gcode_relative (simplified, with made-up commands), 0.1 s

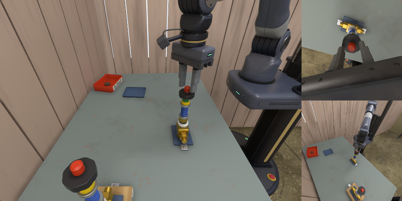R 469 302 221, -1 0 -100, 59 -81 -1, 36. Base. Camera 567 711 444, 4 -83 -56, -100 -2 -3

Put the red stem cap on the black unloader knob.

G91 G1 X-5.6 Y-3.8 Z18.4 A0.0 B0.0 C0.0 S69.9
